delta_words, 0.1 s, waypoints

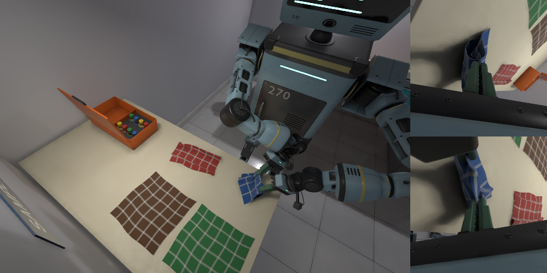R 300 756 463, -60 75 -27, -78 -63 -1, 4. L 300 755 379, -61 77 18, -79 -62 0, 3. Base. Camera 831, 4 74 67, 100 -6 0

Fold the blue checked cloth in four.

R right 24 down 19 away 1 tipright 1 close 4 L right 23 down 19 tipaway 0 close 3 B500500500
